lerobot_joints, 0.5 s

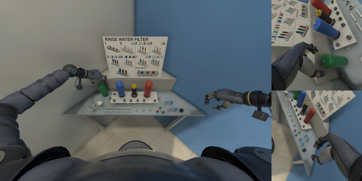R joints 35 115 -64 124 127 -27 -50, 343 -418 283, 0 0 -100, 79 61 0, 25, tips 15 27 125, 23 66 126, 7 67 126, -10 41 66, -21 39 60. L joints 51 57 -62 88 88 -45 -58, 593 289 191, 32 12 -94, -33 94 0, 72, tips 15 -3 125, 24 -91 126, 6 -90 125, -10 -41 66, -21 -39 59. Torso joints 886. Base. Head 0 55. Camera 123 -1 737, 57 0 -82, 0 -100 0
{"right_j1.pos": 35.0, "right_j2.pos": 114.7, "right_j3.pos": -63.5, "right_j4.pos": 123.6, "right_j5.pos": 127.0, "right_j6.pos": -27.2, "right_j7.pos": -50.2, "right_grip.pos": 26, "right_thumb_x.pos": 14.8, "right_thumb_y.pos": 26.9, "right_thumb_z.pos": 124.8, "right_index_x.pos": 23.3, "right_index_y.pos": 66.3, "right_index_z.pos": 125.7, "right_middle_x.pos": 6.7, "right_middle_y.pos": 66.6, "right_middle_z.pos": 125.8, "right_ring_x.pos": -9.6, "right_ring_y.pos": 40.6, "right_ring_z.pos": 66.1, "right_little_x.pos": -21.4, "right_little_y.pos": 39.3, "right_little_z.pos": 59.6, "left_j1.pos": 51.0, "left_j2.pos": 57.1, "left_j3.pos": -62.0, "left_j4.pos": 88.1, "left_j5.pos": 87.6, "left_j6.pos": -45.3, "left_j7.pos": -58.4, "left_grip.pos": 75, "left_thumb_x.pos": 15.1, "left_thumb_y.pos": -3.2, "left_thumb_z.pos": 124.6, "left_index_x.pos": 24.1, "left_index_y.pos": -90.8, "left_index_z.pos": 125.6, "left_middle_x.pos": 6.4, "left_middle_y.pos": -90.5, "left_middle_z.pos": 125.4, "left_ring_x.pos": -9.8, "left_ring_y.pos": -40.6, "left_ring_z.pos": 65.8, "left_little_x.pos": -21.0, "left_little_y.pos": -39.4, "left_little_z.pos": 59.3, "t1.pos": 886.2, "forward.pos": 0.0, "left.pos": 0.0, "turn_left.pos": 0.0, "pan.pos": 0.0, "tilt.pos": 55.0}

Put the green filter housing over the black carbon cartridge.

{"right_j1.pos": 35.1, "right_j2.pos": 114.9, "right_j3.pos": -63.5, "right_j4.pos": 123.6, "right_j5.pos": 127.0, "right_j6.pos": -27.3, "right_j7.pos": -50.1, "right_grip.pos": 26, "right_thumb_x.pos": 14.9, "right_thumb_y.pos": 26.8, "right_thumb_z.pos": 124.8, "right_index_x.pos": 23.1, "right_index_y.pos": 66.9, "right_index_z.pos": 125.7, "right_middle_x.pos": 6.7, "right_middle_y.pos": 67.1, "right_middle_z.pos": 125.8, "right_ring_x.pos": -9.6, "right_ring_y.pos": 40.7, "right_ring_z.pos": 65.8, "right_little_x.pos": -21.2, "right_little_y.pos": 39.3, "right_little_z.pos": 59.7, "left_j1.pos": 48.4, "left_j2.pos": 55.5, "left_j3.pos": -64.8, "left_j4.pos": 85.0, "left_j5.pos": 87.8, "left_j6.pos": -39.6, "left_j7.pos": -61.1, "left_grip.pos": 75, "left_thumb_x.pos": 15.2, "left_thumb_y.pos": -3.1, "left_thumb_z.pos": 124.5, "left_index_x.pos": 24.1, "left_index_y.pos": -91.0, "left_index_z.pos": 125.6, "left_middle_x.pos": 6.4, "left_middle_y.pos": -90.6, "left_middle_z.pos": 125.4, "left_ring_x.pos": -9.8, "left_ring_y.pos": -40.6, "left_ring_z.pos": 65.4, "left_little_x.pos": -20.7, "left_little_y.pos": -39.4, "left_little_z.pos": 59.3, "t1.pos": 885.4, "forward.pos": 0.0, "left.pos": 0.0, "turn_left.pos": 0.0, "pan.pos": 0.0, "tilt.pos": 55.0}
